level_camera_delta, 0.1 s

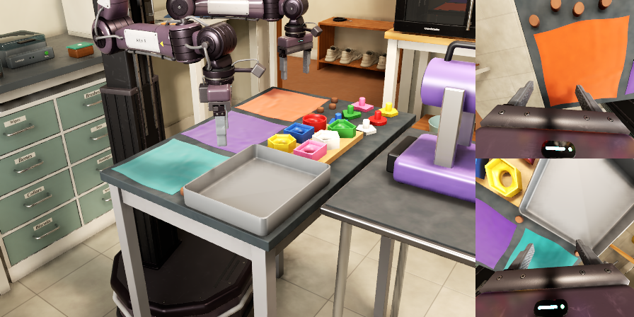R -56 454 1037, 0 100 0, -2 0 -100, 85. L 163 485 1563, 0 100 0, -80 0 -60, 85. Base. Camera 570, -2 45 89, 100 5 0

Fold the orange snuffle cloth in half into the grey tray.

R512501543500488500498 L501503501500516500499 B500500500
